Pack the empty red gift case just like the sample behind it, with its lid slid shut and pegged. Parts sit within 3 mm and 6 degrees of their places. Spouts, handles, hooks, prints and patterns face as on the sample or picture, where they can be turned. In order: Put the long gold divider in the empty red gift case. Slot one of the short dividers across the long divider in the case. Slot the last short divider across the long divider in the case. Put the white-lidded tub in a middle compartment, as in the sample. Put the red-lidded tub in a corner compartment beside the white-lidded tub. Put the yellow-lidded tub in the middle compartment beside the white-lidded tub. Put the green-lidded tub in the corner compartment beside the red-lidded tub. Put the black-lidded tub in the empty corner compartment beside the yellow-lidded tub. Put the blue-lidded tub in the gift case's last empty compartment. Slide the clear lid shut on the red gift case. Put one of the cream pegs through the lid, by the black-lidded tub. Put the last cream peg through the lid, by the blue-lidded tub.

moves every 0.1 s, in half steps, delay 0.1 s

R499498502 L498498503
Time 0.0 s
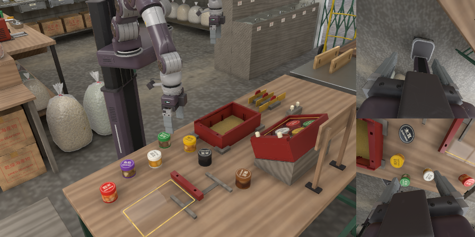C532 R487641473500600500465500406094e465536518 L541617638500600501464501407094e499508654

B502499496
B507497487
L500500500 B513495475
B519492462
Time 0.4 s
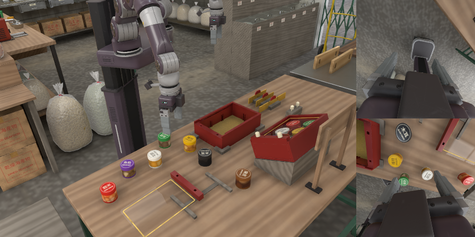C532 R484640471500600500462500407094e464536517 L542617634500600501462501408094e500507652

B525490451
R501500498 B530487441
B533485433
B536484428
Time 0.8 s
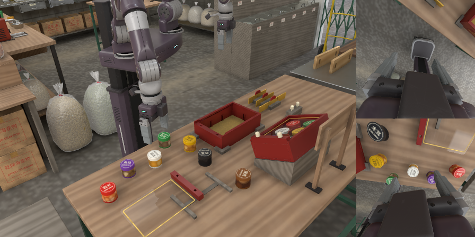C532 R468641457500600500448500414094e456536507 L551617609500600501448501415094e511508635

B537484425
B538483424
B537483425
B535484429
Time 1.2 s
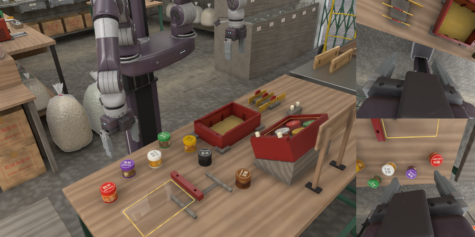C532 R442641441500600500430500428094e441536493 L556617570500600501430501429094e523508606

B532485435
B529487443
B524490453
B518493464
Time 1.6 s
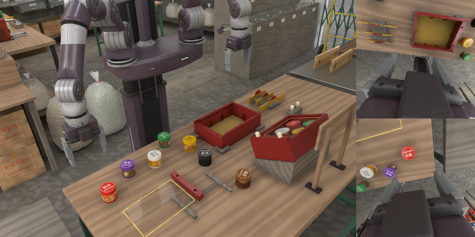C532 R416641433500600500418500443094e425536484 L553617538501600501418501443094e527507578

B512495476
B506498489
L501498506
hold
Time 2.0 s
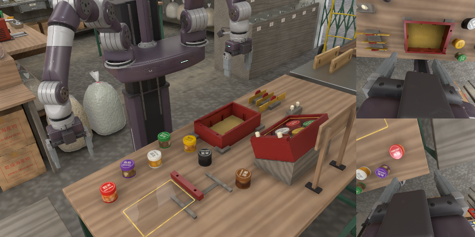C532 R408641431500600500415500448094e418535481 L551617528501600501415501448094e528507567

hold
hold
hold
hold
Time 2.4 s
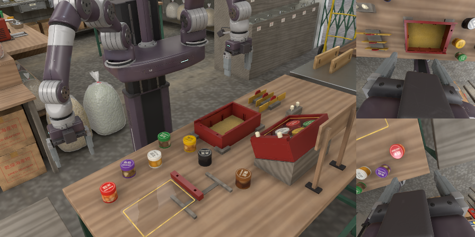C532 R409641432500600500415500448094e419536481 L552617529501600501415501448094e528508567

hold
hold
L510506510500508500460
L523516519500518500460
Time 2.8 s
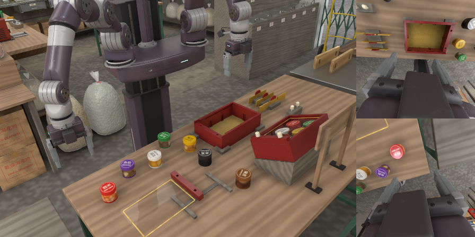C532 R409641432500600500415500447094e419536481 L552617529501600501414501449094e528508567

L544530532500532500460
L561542545500546500470
L575552557498558499500
L583558563498564499500
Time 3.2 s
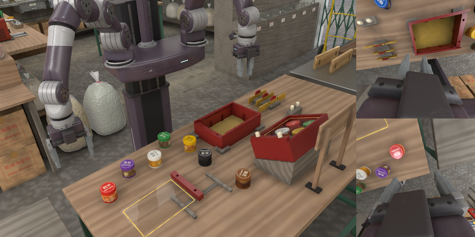C532 R409641431500600500415500447094e419536481 L562624536500600501403500474032e535510566

L586560566500566497500
L586560566500568497500
L583560566501568498500
L583560566501566498500
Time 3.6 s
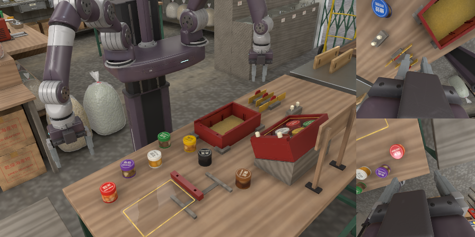C532 R409641432500600500415500447094e419536481 L580638549499600500403499524032e551519567

L584562564500566497500
L583562563500566497500
L570564554500556497500
L550562539501542496500
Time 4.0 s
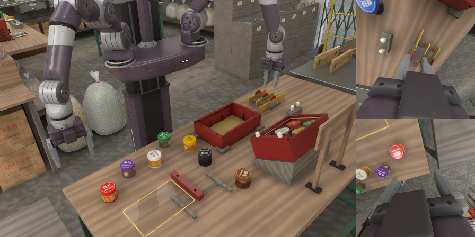C532 R409641432500600500415500447094e419536481 L598651562498600500425499566032e567531573

L528550523501522496500
L508532509501508498500
L500516503
L499508502
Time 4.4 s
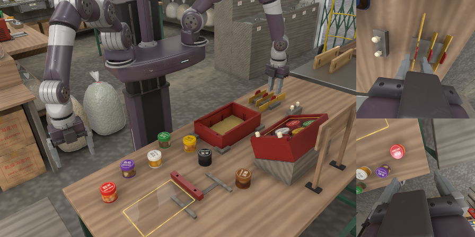C532 R409641432500600500415500447094e419536481 L603661566499600500436499577032e575541575

hold
hold
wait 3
L499498504
hold
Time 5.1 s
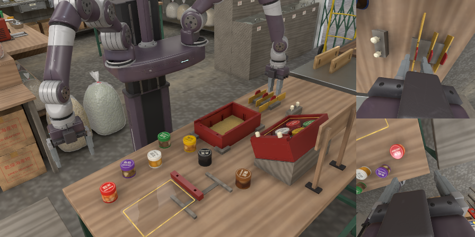C532 R409641432500600500415500447094e419536481 L603662566499600500436499577032e575542575

L499498502
hold
L499498502
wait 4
L499512502
L496526502
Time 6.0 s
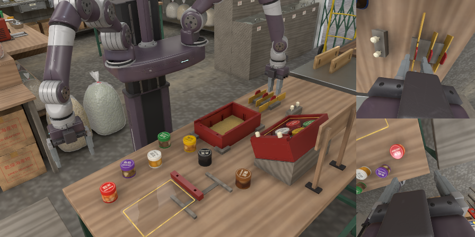C532 R409641432500600500415500447094e419536481 L603661566499600500436499577032e575542575

L496534502498502499500
L496536502
L498534503
L499524502500500500500
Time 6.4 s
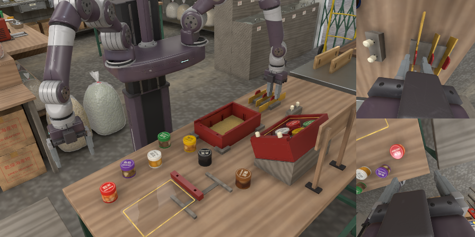C532 R409641432500600500415500447094e419536481 L602668566500600500436500577032e578547574

L499512502
hold
hold
L499498502500500500468
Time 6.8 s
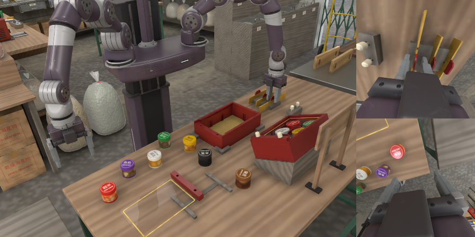C532 R409641432500600500415500447094e419536481 L602672566499600500437500577032e579550574

hold
hold
hold
hold
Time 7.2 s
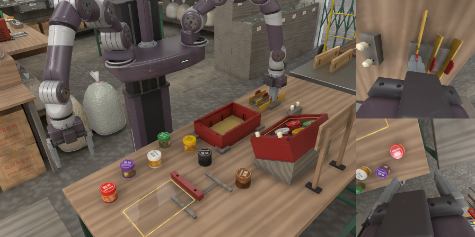C532 R409641432500600500415500447094e419536481 L602672566500600500437500577004e579550574

hold
L498484503
L498464503
L499436502
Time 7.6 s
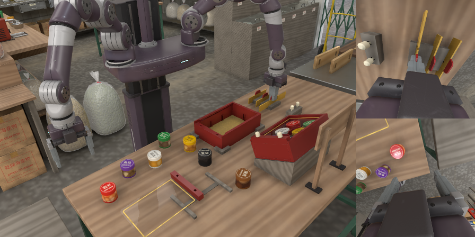C532 R409641432500600500415500447094e419536481 L602670566500600500437500577003e578549574

L497416500
L490414493
L479426482
L454454461
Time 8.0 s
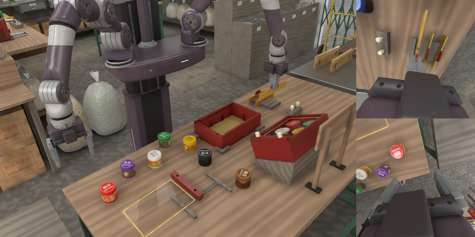C532 R409641432500600500415500447094e419536481 L600653565500600500436500577003e572536575

L430480444
L412494431
L404498425
L402500423
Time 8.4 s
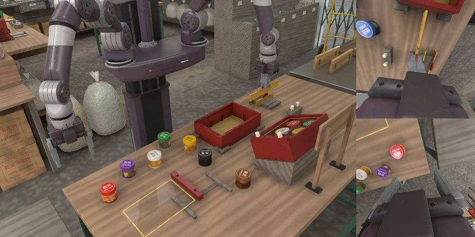C532 R409641432500600500415500447094e419536481 L585649552500600501436500577003e562529568

L403498426498500503500
L403498426
L402500423
L402500423
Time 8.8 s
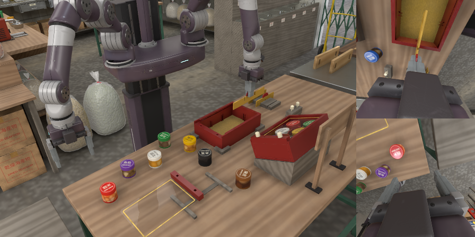C532 R409641432500600500415500447094e419536481 L565649536500600500436500577003e550527555

L404500425
L415500433
L432502448
L458508469
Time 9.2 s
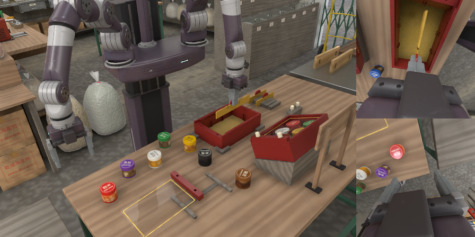C532 R409641431500600500415500447094e419536481 L546650520500600500436500577003e536528545

L482514487
L495514496
L498506499
hold
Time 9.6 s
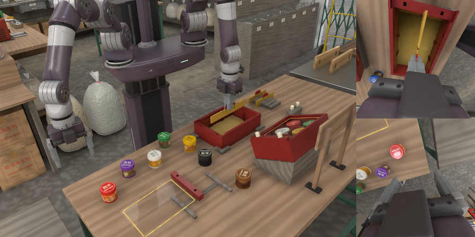C532 R409641432500600500415500447094e419536481 L542652517499600500436500577003e533530541

L499500502
hold
hold
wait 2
L502498504
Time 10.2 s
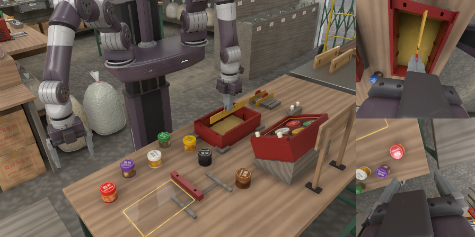C532 R409641432500600500415500447094e419536481 L542652517499600500436500577003e533531541

hold
hold
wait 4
L502506504499500502500
L502514504
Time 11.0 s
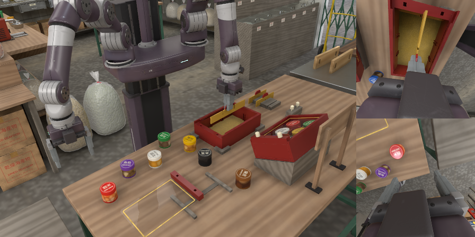C532 R409641432500600500415500447094e419536481 L542652517499600500436500577003e533531541

L502516504
L503512502498500499500
L504508505
L505508506
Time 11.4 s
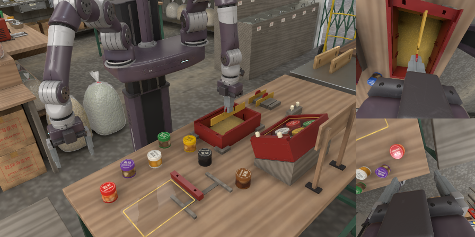C532 R409641431500600500415500447094e419536481 L542656517499600499436500577003e534533539

L505512506
L505520506501500498500
L502524507
L502526507501500498500
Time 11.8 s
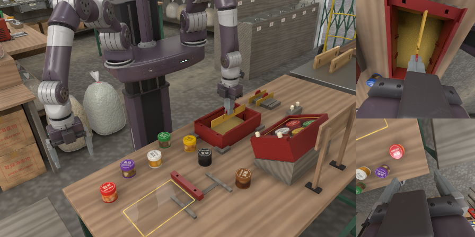C532 R408641431500600500415500448094e419536481 L542658517499600499436501577003e535535538

L504524505
L502524507
L502526507
L502528507
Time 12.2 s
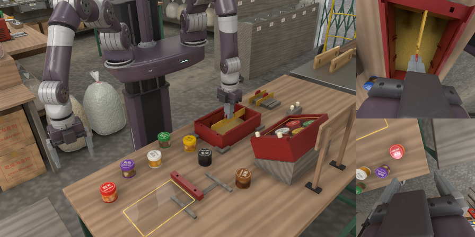C532 R409641431500600500415500447094e419535481 L542663517500600499436501577003e535540535

L505528506
L506526505
L505522506
L505518506
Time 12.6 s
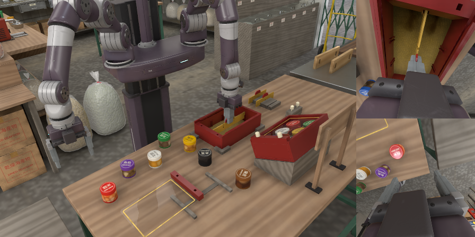C532 R408641431500600500415500447094e419535481 L542669517500600499437500577003e536545533

L505512506
hold
hold
L505502506500500500511
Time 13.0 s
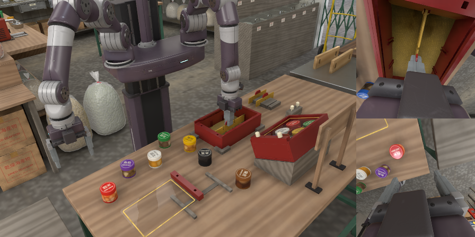C532 R408641431500600500415500447094e419535481 L542671517500600499437500577003e537547532

hold
hold
hold
L498496503
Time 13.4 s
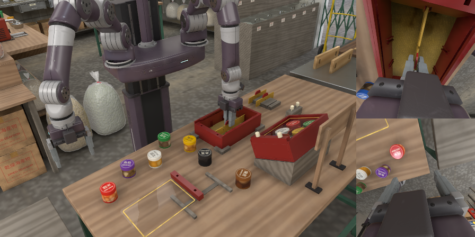C532 R409641432500600500415500447094e419535481 L543672517500600499436500577014e537547533

L498484503
L500468503
L502444501
L505426504
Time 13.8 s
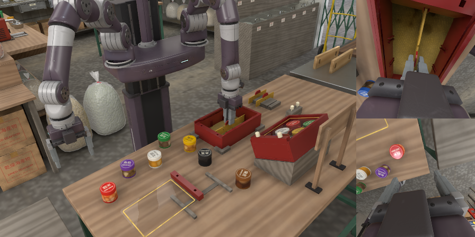C532 R409641431500600500415500447094e419536481 L543668517500600499437500577014e537544534

L516430519
L532448538
Re501504498 L555472560e542470538
L572490580502500501518
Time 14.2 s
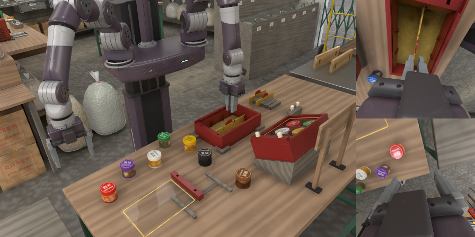C532 R408641432500600500415500447094e419536481 L546655521500600499437501577014e537532542

L581498589
L583500593501500498500
L582500595
L580500594
